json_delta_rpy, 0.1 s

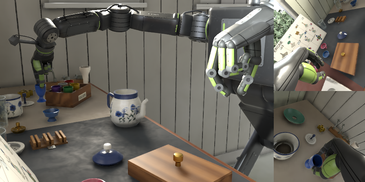R 580 -514 111, 0 0 -100, -15 -99 0, 22, tips 15 21 124, 15 71 126, 7 45 63, -10 42 56, -22 41 51. L 524 276 232, 0 0 -100, -76 65 0, 13, tips 15 -33 125, 24 -60 125, 6 -61 126, -10 -40 66, -21 -39 60. Base. Camera 982 597 363, -59 -77 -25, -79 61 -1

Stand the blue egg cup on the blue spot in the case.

{"right": {"position": {"x": -10.9, "y": -4.7, "z": 11.6}, "grip": 0.07}, "left": {"grip": 0.14}}
